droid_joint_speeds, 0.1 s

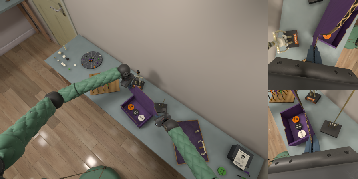R joints 71 40 -103 94 81 -27 -13, 811 -64 154, 26 59 -77, 91 -41 0, 2. L joints 42 32 -43 83 58 -91 -55, 865 233 183, 2 -21 -98, -100 -6 0, 2. Torso joints 931. Base. Camera 442 -145 1266, 35 28 -89, 62 -79 0

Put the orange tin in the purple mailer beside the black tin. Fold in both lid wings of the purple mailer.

[-0.23, 0.04, 0.24, 0.25, -1.48, -0.26, 1.77, 1.00, -0.12, 0.00, 0.09, 0.15, -0.17, 0.01, 0.70, 1.00, 0.003, 0.000, 0.000, 0.00]
